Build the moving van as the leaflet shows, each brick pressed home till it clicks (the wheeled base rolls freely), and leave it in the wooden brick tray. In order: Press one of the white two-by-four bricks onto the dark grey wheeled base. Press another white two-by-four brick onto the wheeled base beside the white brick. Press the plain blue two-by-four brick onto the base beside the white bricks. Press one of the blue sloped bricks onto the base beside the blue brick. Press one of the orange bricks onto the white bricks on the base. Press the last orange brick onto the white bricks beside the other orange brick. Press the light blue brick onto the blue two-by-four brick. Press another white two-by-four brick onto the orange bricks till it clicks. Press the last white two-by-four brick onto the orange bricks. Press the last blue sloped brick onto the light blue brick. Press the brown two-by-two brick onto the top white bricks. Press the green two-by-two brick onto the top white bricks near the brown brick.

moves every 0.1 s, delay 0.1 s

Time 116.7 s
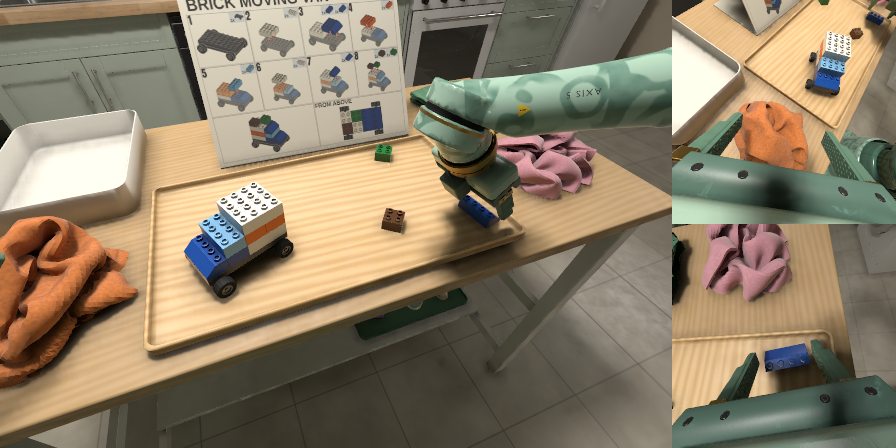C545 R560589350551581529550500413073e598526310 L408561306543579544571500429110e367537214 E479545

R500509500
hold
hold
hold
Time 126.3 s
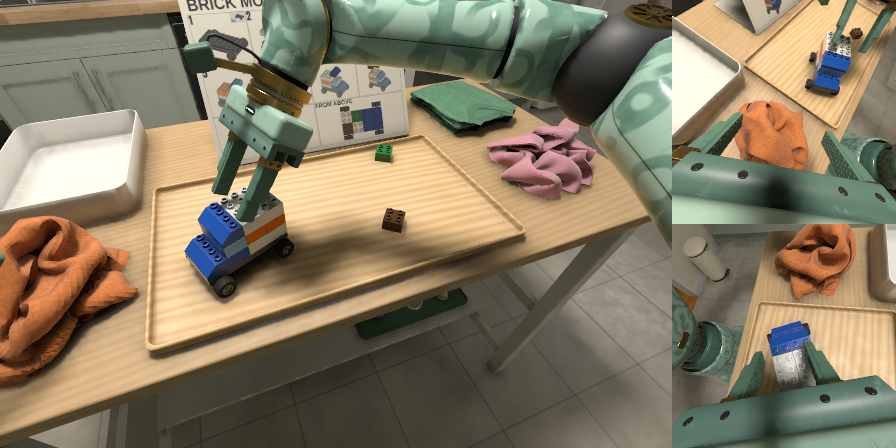C545 R470567325452580465441500581054e566527322 L408561306543579544571500429110e367537214 E479545

R554504516499526501500
R553508516499526501500
R553511516499526501500
R553512517500526500500e554505472
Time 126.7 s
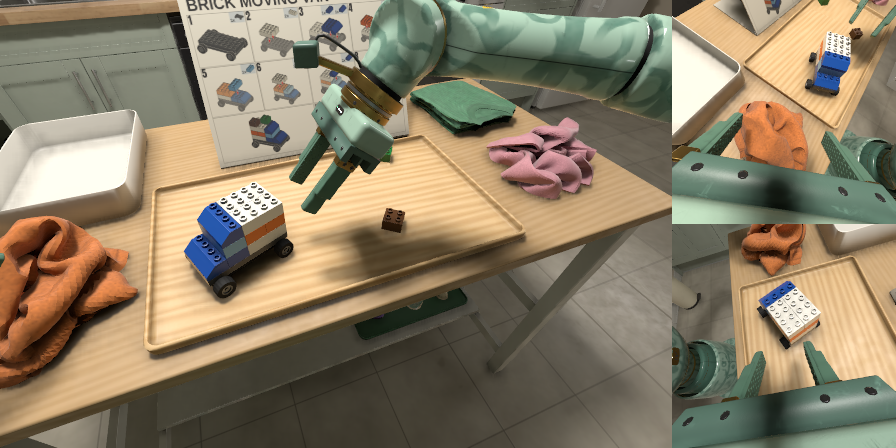C545 R492570332440579485476500597054e593530314 L408561306543579544571500429110e367537214 E479545

R552513517500526500500
R550515516500526501500
R545516514500524501500
R539514512500520501500
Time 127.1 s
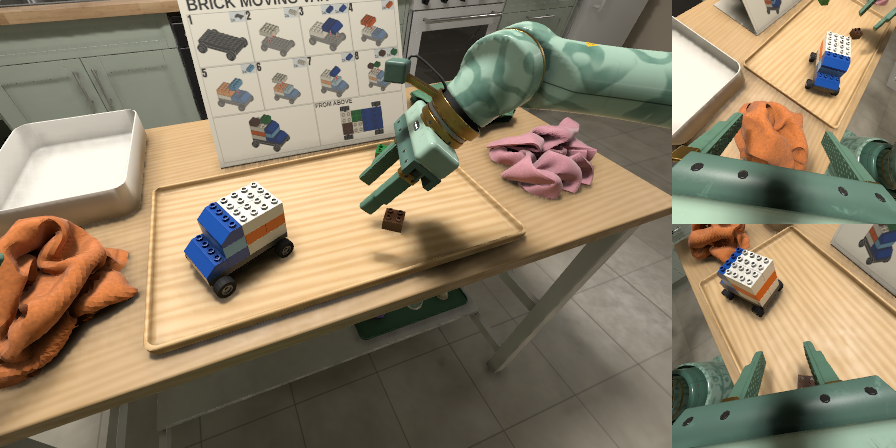C545 R513576339438578508512500599054e612534301 L408561306543579544571500429110e367537214 E479545

R529512509500514500500
R520509506500508500500
R510505503
hold
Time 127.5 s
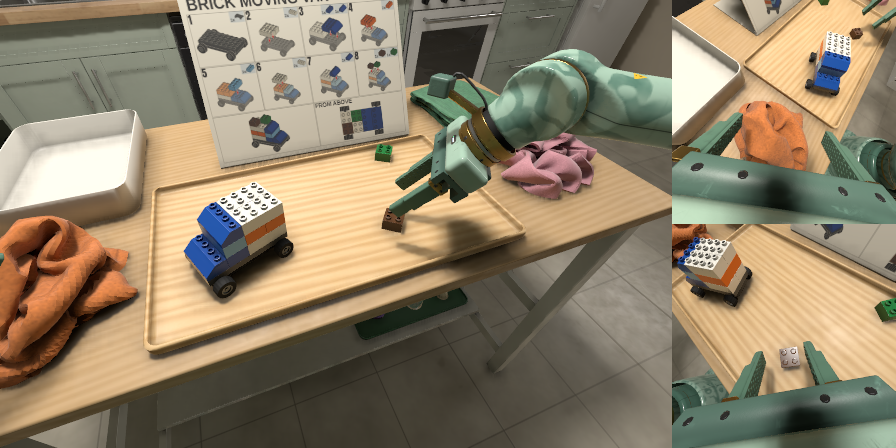C545 R522580342439577517526500597054e618537295 L408561306543579544571500429110e367537214 E479545

hold
hold
hold
R497509501500503499486
R494518502500506499500
